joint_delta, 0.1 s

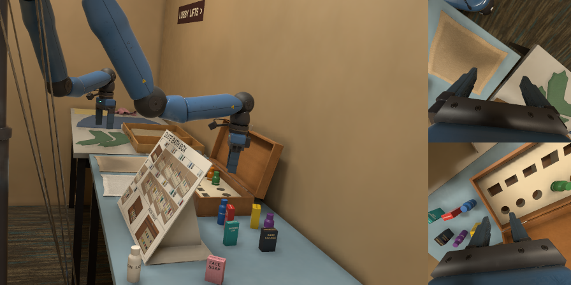R joints 15 24 74 1 -101 25, 556 -341 983, -4 3 -100, 64 77 0, 42. L joints 28 18 85 0 -102 -28, 490 431 981, 0 0 -100, 0 100 0, 94. Torso joints 845. Base. Camera -442 -1276 1344, 68 70 -20, 73 -67 11

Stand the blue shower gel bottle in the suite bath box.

L500499502500500500500 B500503489
